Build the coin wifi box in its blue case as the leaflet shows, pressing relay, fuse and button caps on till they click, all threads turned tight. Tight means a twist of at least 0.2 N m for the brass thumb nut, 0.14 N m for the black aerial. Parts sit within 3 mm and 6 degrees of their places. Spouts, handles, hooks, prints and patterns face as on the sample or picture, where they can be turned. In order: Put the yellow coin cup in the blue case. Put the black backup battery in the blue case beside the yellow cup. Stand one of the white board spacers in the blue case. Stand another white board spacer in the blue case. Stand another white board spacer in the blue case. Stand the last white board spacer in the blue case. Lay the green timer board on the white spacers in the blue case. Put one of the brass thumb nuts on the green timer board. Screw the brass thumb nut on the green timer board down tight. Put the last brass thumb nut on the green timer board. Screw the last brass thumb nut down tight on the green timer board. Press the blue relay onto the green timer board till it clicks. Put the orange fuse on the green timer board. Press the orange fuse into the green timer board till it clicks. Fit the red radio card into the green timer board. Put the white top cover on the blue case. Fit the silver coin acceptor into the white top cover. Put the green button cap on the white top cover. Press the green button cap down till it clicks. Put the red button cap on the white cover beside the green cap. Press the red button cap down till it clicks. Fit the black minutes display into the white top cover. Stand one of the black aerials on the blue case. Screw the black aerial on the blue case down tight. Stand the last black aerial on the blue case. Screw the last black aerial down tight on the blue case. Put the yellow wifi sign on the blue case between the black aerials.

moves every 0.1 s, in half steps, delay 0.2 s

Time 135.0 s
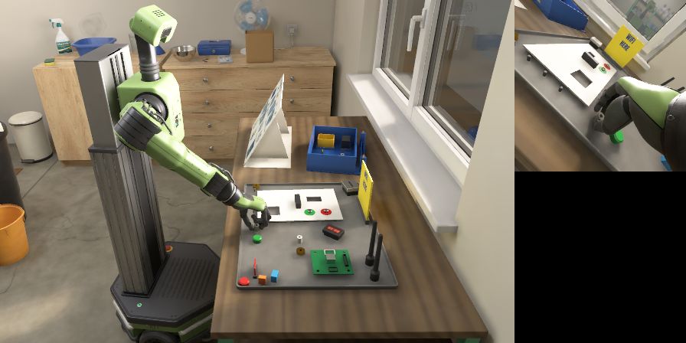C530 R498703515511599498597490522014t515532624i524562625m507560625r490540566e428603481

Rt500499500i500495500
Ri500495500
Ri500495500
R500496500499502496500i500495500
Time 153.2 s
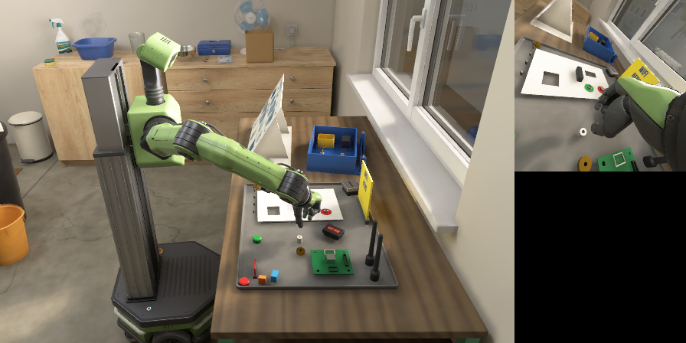C530 R533689501502600508553492585027t515525624i524568626m506568625r490540566e459619497

R493518495
R498506498
hold
hold
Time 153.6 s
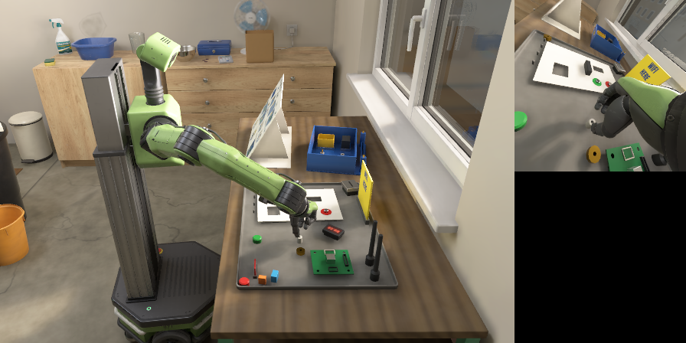C530 R531695499501600507549493587027t515525624i524568626m506568625r490540566e459622496

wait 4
R498516500498498498500
R496532499496496499500
R496538499496500499500
R498530498t500504500i500495500m500496500
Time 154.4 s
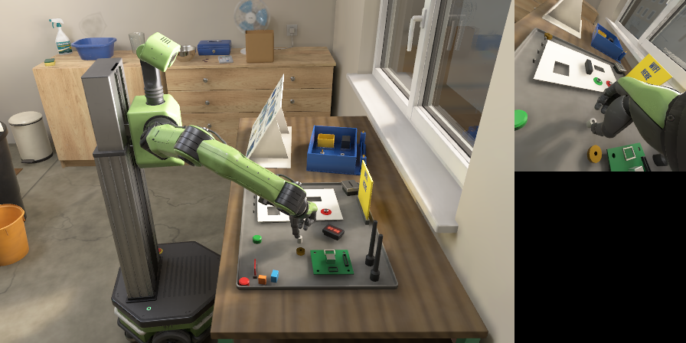C530 R531697499502600506548494587027t515525624i524568626m506568625r490540566e459622496

R498518500500502498500t500505500i500494500m500495500
Ri500494500m500495500
Rt500504500i500494500m500495500
Rt500503500i500494500m500495500
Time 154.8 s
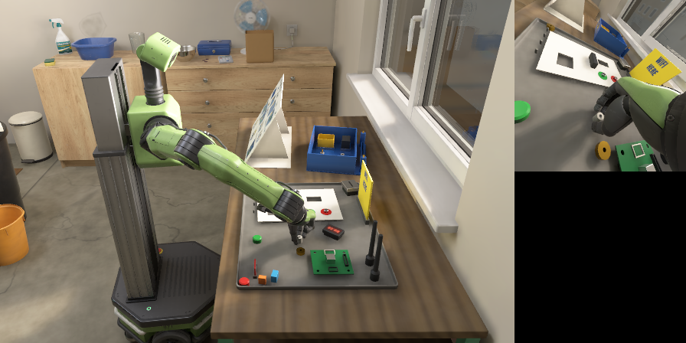C530 R530702499503600505549494587019t515529624i524563626m506564625r490540566e459624495

Rt500503500i500494500m500495500
Rt500504500i500493499m500495500
Rt500502500i500493499
Rt501504499i499498499m500498499
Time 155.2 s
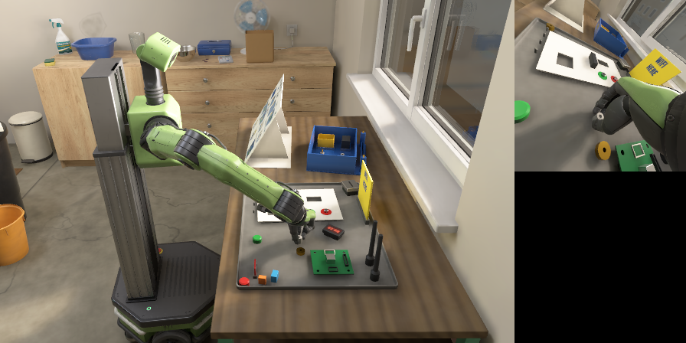C530 R530702499503600505549494587010t515532624i524556626m507559626r490540566e459625495

R500496500t501511496i498497498m499496497r500501498
R502480500502498502500t502516495i498496498m499494497r500500497
R502458500502496502500t501514496i498494498r500500497
R502436500504492501500i498492497m500493497r500500497
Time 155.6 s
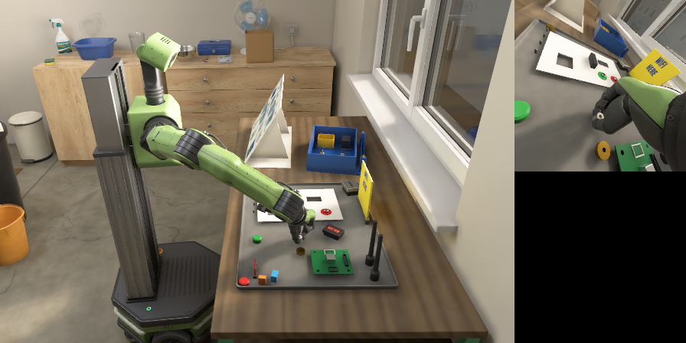C530 R530702499503600505549494587007t515534624i524555625m506558625r490541565e459624495

R500422500504488501500r500500497
R494420501502484502500r500500497
R490430501500480502500
R488452501500480500500i499493498r500501497
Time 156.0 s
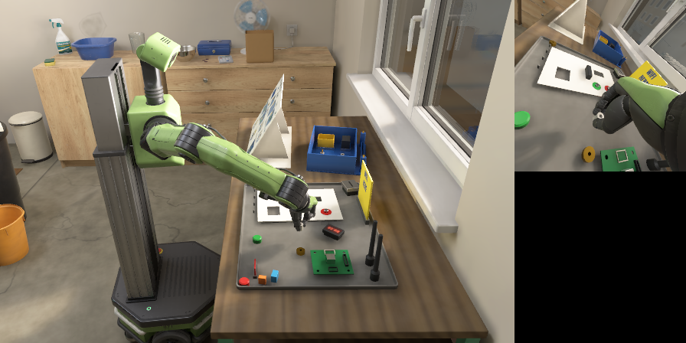C530 R531688499501600508543493590006t514534624i523554625m506558625r490540561e460621496

R490472501500484500500
R494488501
R498496500500496500500r500501498
hold
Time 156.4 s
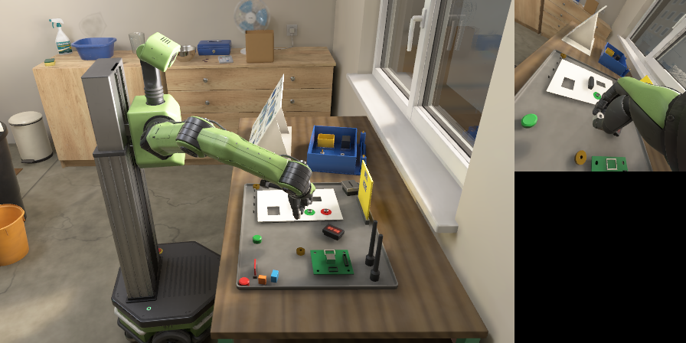C530 R529679499500600508532493595006t514534624i524554626m506558625r490541558e461617499

hold
hold
B500500506
R500500502 B500500516
B500500529
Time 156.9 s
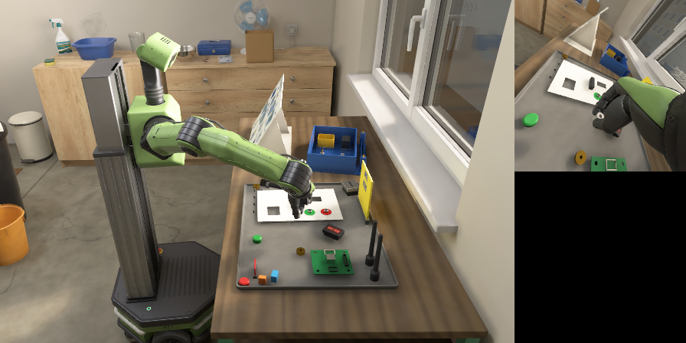C530 R528679499500600508531493595006t514534624i524554626m506558625r490542556e461617499

R502500504 B500500541
B500500551
R500500504 B500500560
B500500567
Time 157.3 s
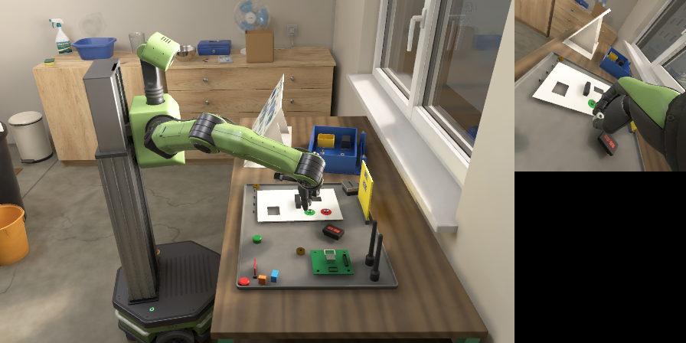C530 R538679512500600508522493597006t514534624i524554626m506558625r490542556e468617504

B500500574
R502500502 B500500578
B500500581
B500500581
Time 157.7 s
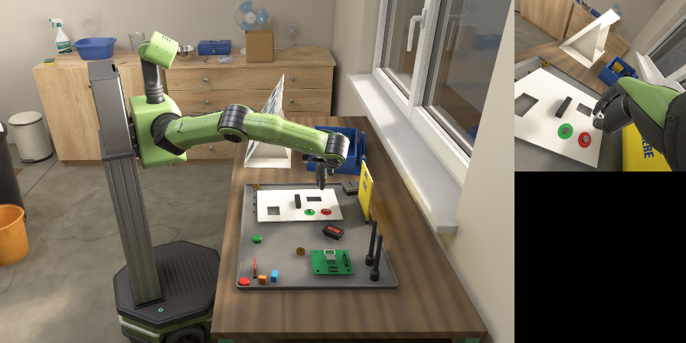C530 R553679542498600507502493600006t514534624i524554626m506558625r490542556e486617520

B500500580
Rt503513495r500501500 B500500578
B500500573
B500500567
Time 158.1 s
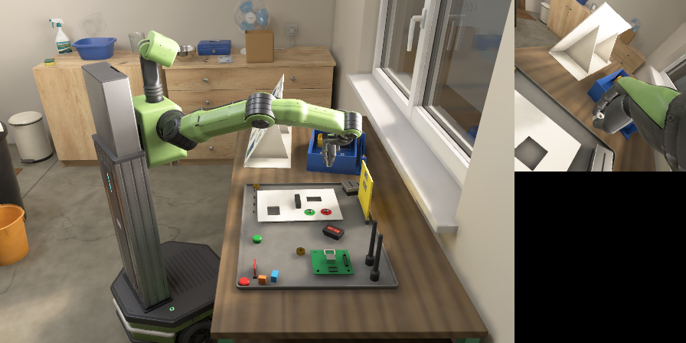C530 R563679581496600507479493597006t514534624i524554626m506558625r490542556e503617543

B500500558
B500500549
R499498497 B500500538
B500500527
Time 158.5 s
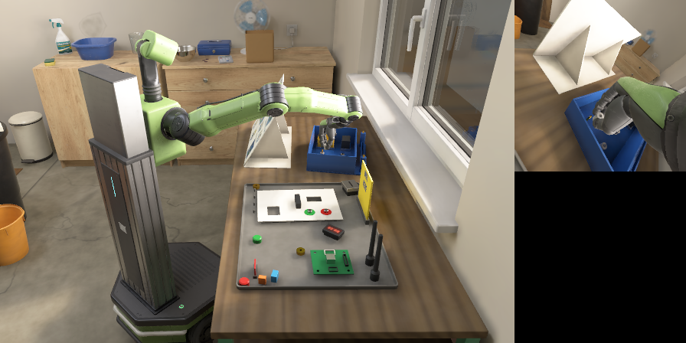C530 R565679613495600506461493592006t515535624i524554626m506558625r490543556e513617566

B500500515
R501500496
hold
hold
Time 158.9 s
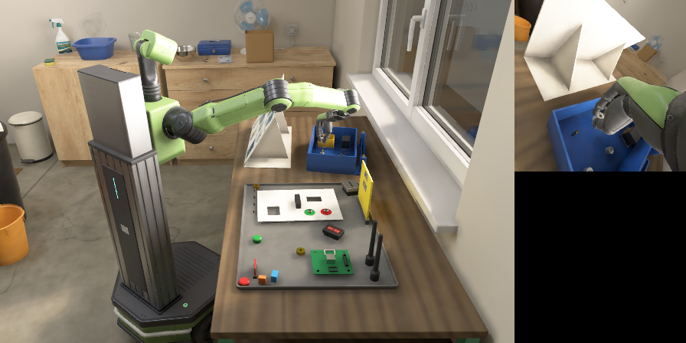C530 R564679624495600505454493589006t515535624i524554626m506558625r490543556e516617576

hold
hold
R497498498500494500500
R495496494500486500500
R493506489500480497500
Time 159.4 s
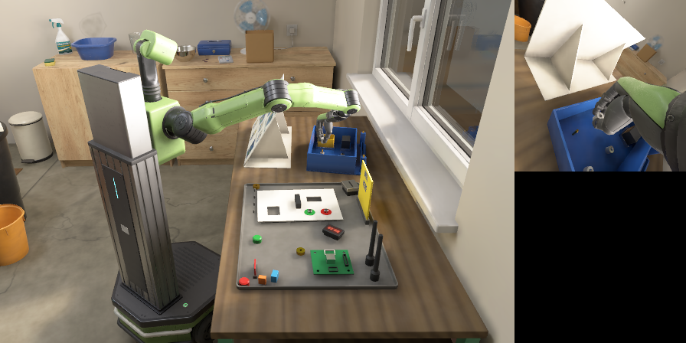C530 R564679624495600506455493589006t515535624i524554626m506558625r490543556e516617576

R491520488500478497500t501512496i498493497
R491542488500480497500
R493554489500484497500
R496550492
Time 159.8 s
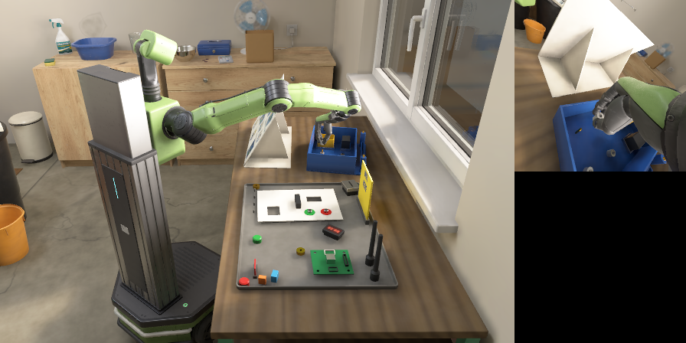C530 R563680622495600505444493582006t515535624i524554626m506558625r490543556e517618578

R496538495
R497520498500498500500
hold
hold
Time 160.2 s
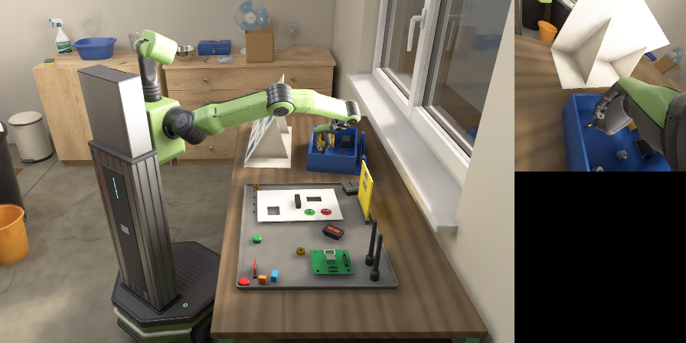C530 R562690620496600505438494578006t514534623i524554625m506558625r490543556e518622578

hold
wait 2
R502498501
hold
hold
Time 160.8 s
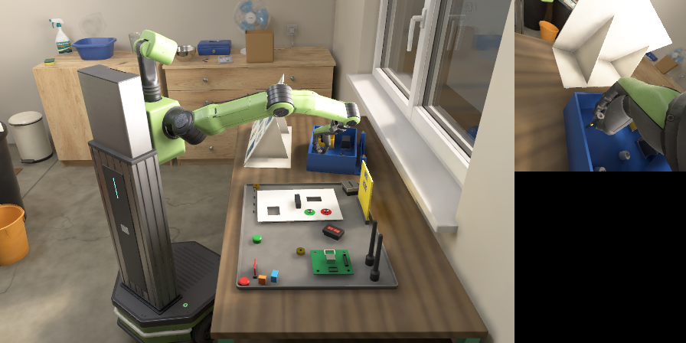C530 R562691620496600505437494578006t514534623i524554625m506558625r490543556e519622578

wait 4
R501506498499502502500
R502512497497504500500
R502514497
R500512500500502500500
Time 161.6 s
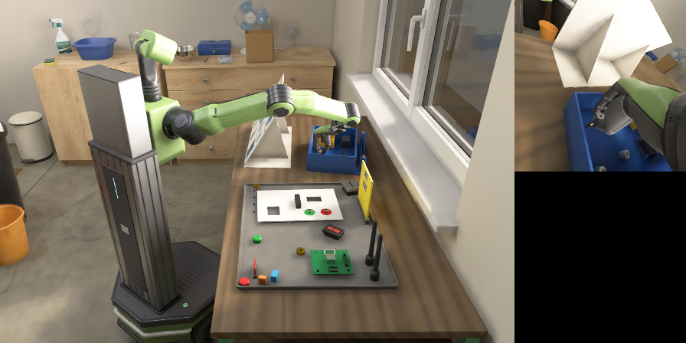C530 R562692620496600504438495578006t514534623i524554625m506558625r490543556e519622578

R497510500500504500500
R500508500
hold
R500502500
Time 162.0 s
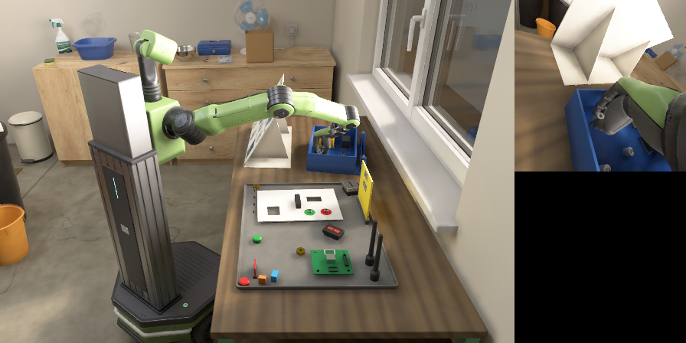C530 R562694619496600503440495580006t514534623i524554625m506558625r490543556e519623578

hold
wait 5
R499506502500502500500
R499514502500504500500
R500518500501506498500
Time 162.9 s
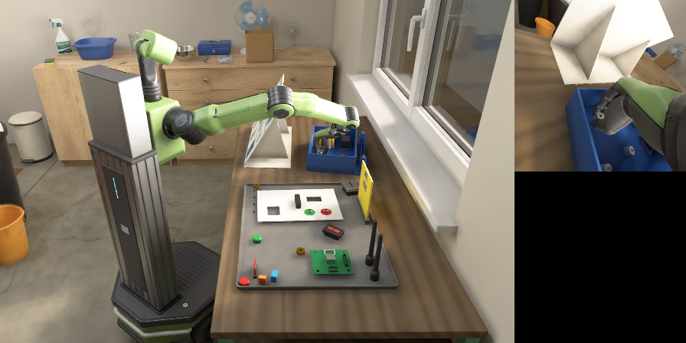C530 R562695619496600503440495580006t514534623i524554625m506558625r490543556e519623578

R500516500501506498500
R500516500500508500500
R500516500500508500500
R500518500500506500500
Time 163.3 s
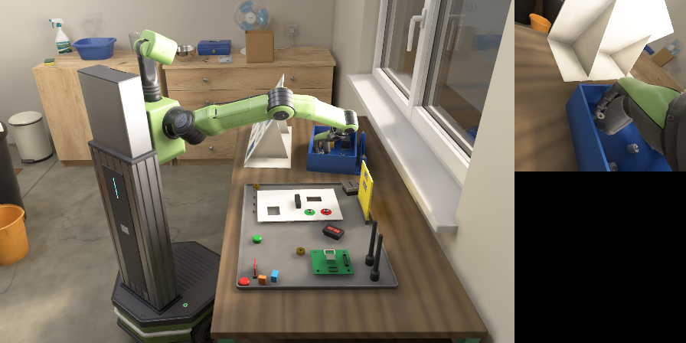C530 R562698619497600504443495582006t514534623i524554625m506558625r490543556e519624577

R500516500500506500500
R500512500500506500500
R500506500
hold
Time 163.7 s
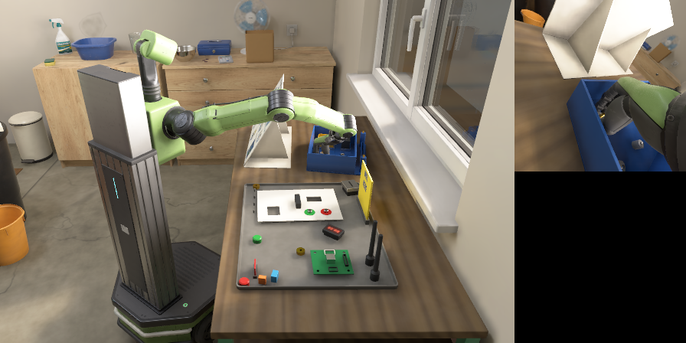C530 R562702619497600504448495585006t514534623i524554625m506558625r490543556e519625575

hold
Rt503512497
hold
hold
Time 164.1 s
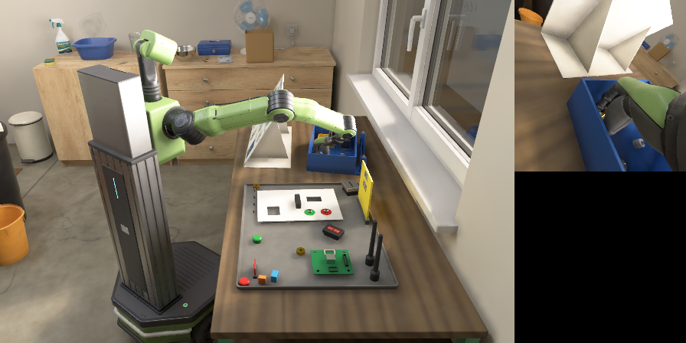C530 R562702619497600504449495586006t514534624i524554625m506557625r490543556e519626575

hold
Rt502510497i499495498m500495498
Rt501503499i500498499m500498499
Rt500499500i500501500m500501500
Rt500498500i500502500m500502500
Rt500497500i500503500m500503500
Rt500496500i500504500m500504500
Rt500492500i500513500m500509500r500498504
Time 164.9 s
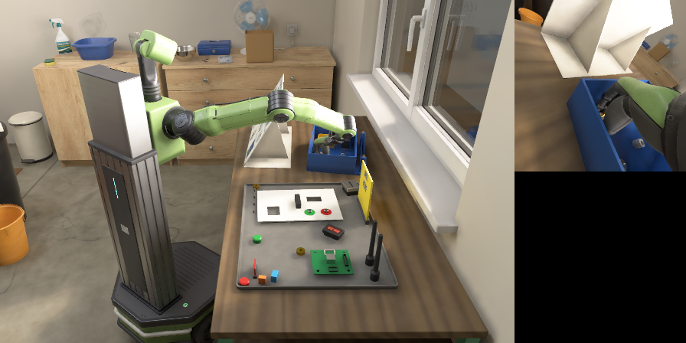C530 R562702619497600504449495586010t515532624i524555625m506559625r490543556e519626575

Rt500495500r500499505
Ri500508500r500499505
Rr500499506
hold
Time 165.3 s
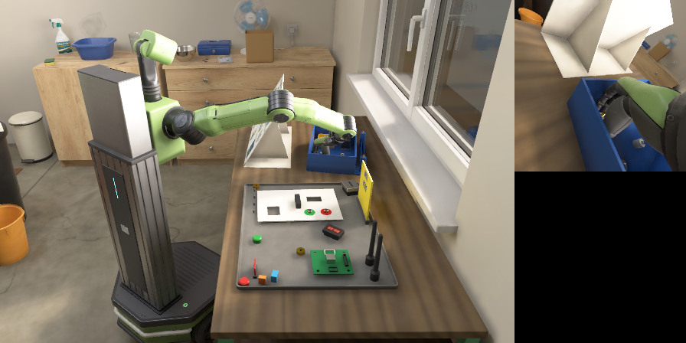C530 R562702619497600504449495586026t514525624i524566625m506567625r490542559e519626575

Rr500499504
hold
hold
R500480500500500503500
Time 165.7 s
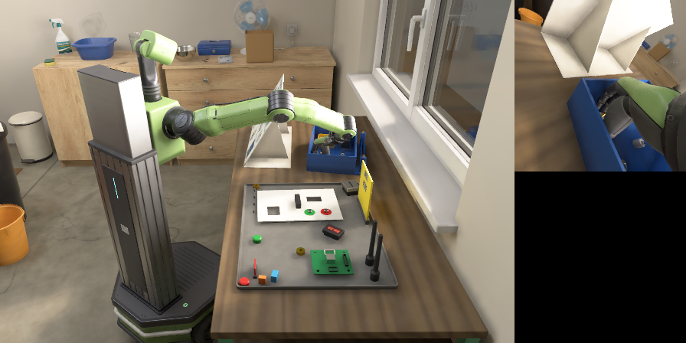C530 R562702619497600504449495586028t514525624i524568625m506568625r490540565e519626575

R502456501502498504500t501496500i500504500m500504500
R508432503
R514418501502500501500t500497500
R521406496501504498500t500499500
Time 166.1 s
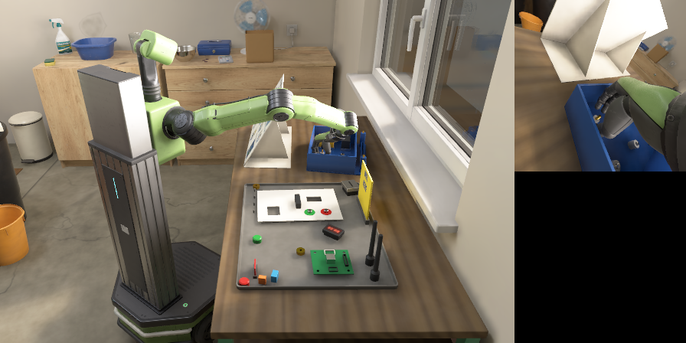C530 R562697619495600505448493585032t515523624i524570625m506570625r490540566e519625575

R524402488502506497500
R528400481504508495500
R529400472503510492500
R528402464505510491500
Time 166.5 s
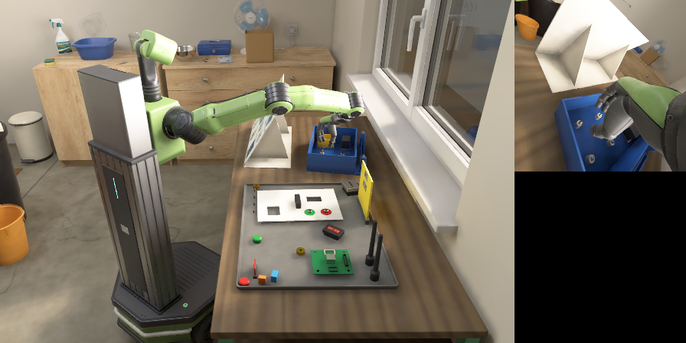C530 R567677618497600507451493587036t515521624i524572625m506572625r490540566e517619576

R525406458505512491500
R522410452505514491500
R520414445503514490500
R517428442503514490500
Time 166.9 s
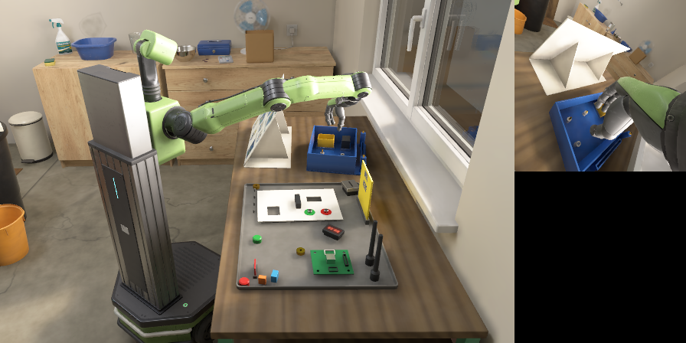C530 R573657610504599510457492590036t515521624i524572625m506572625r490540566e516616575

R512444446503514492500
R507464452502510494500
R504476462501508496500
R502490481
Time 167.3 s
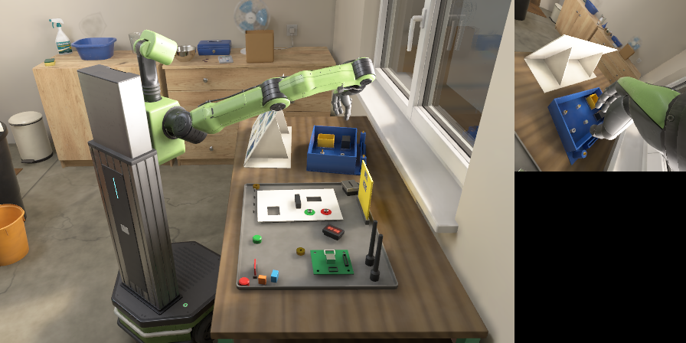C530 R577642599512599512466492594036t515521624i524572625m506572625r490540566e515615574

R499498494
R500500500
hold
B500500501
B500500507
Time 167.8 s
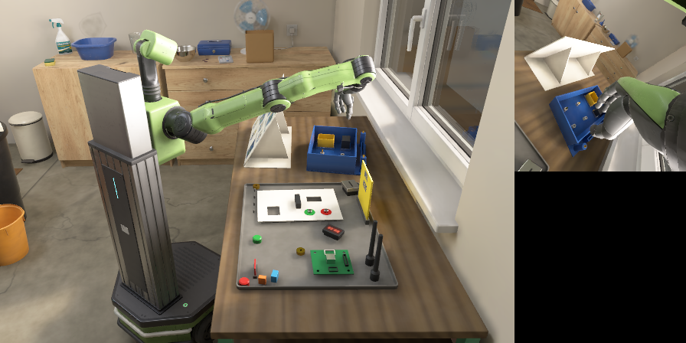C530 R577640595513598512469493595036t515521624i524572625m506572625r490540566e515616574

B500500519
R500500503 B500500533
R501500506 B500500546
B500500556
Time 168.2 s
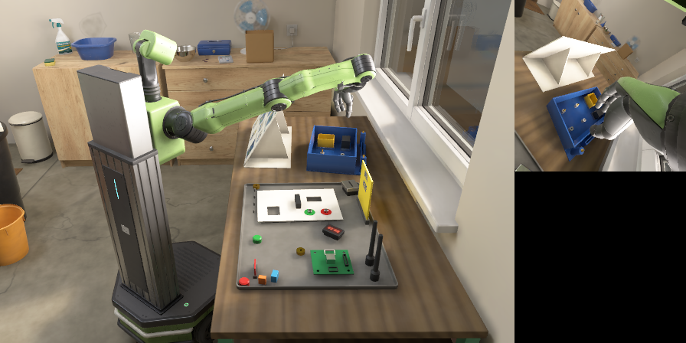C530 R577640601513598513465493594036t515521624i524572625m506572625r490540566e516616576

R499500504 B500500565
B500500572
B500500577
R498498501 B500500579
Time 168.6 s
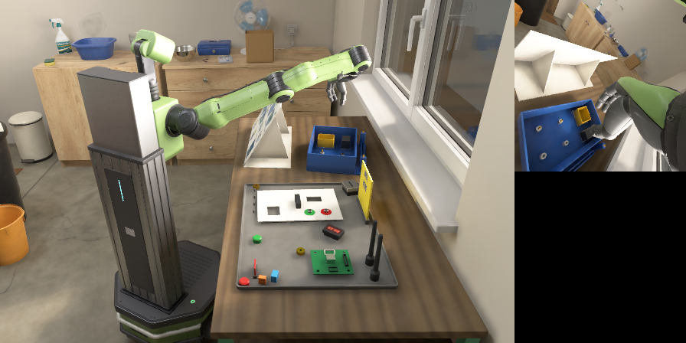C530 R575641632510598515450493586036t515521624i524572625m506572625r490540566e519616595

R498498501 B500500578
B500500575
B500500570
B500500563
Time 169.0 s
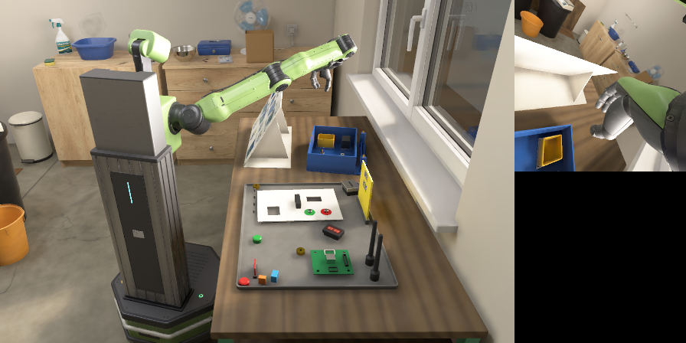C530 R564640672507598516432493573036t515521624i524572625m506572625r490540566e518616623

B500500554
R501500497 B500500543
B500500529
B500500516
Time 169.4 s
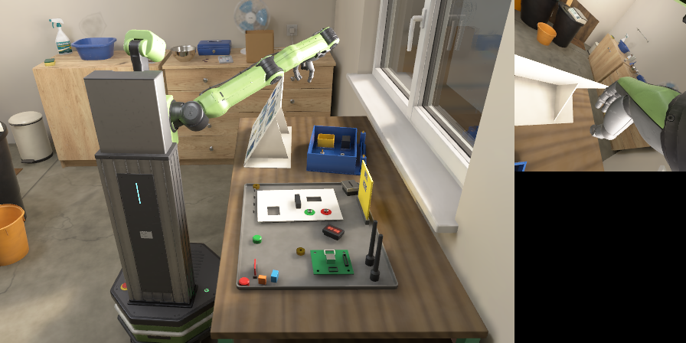C530 R550640701504598517420493560036t515521624i524572625m506572625r490540566e512616646

R503498495 B496500505
B485500499
B469500498
B454500499
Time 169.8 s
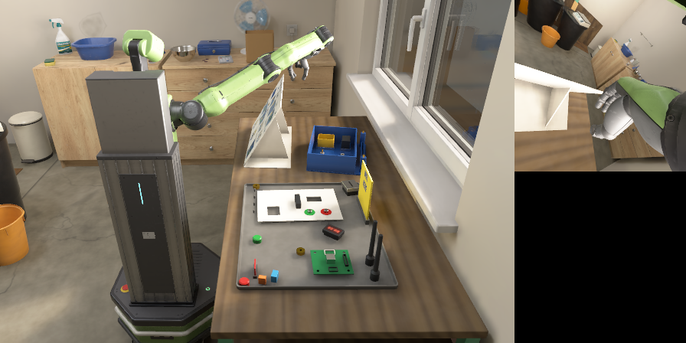C530 R546641706503598517418493556036t515521624i524572625m506572625r490540566e509616652

B445500500
R499498496 B443500500
B448500500
B458500500
